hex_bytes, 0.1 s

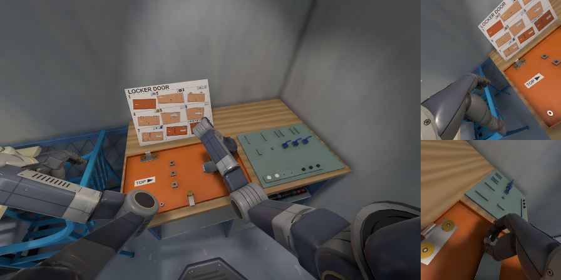R 81 630 494, 0 100 0, 97 0 26, 10, tips 15 33 124, 24 60 125, 6 57 124, -10 43 55, -22 42 51. L -423 444 259, 0 100 0, 19 0 -98, 96, tips 15 12 123, 21 -106 124, 4 -106 125, -13 -107 122, -28 -104 102. Base. Camera 667, 0 73 68, 100 0 0

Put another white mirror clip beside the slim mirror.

7FF806820800800800FFF800800800800800800800800800800800800800800800800800800800800800000800800800800800800800800800800800800800800800800800800
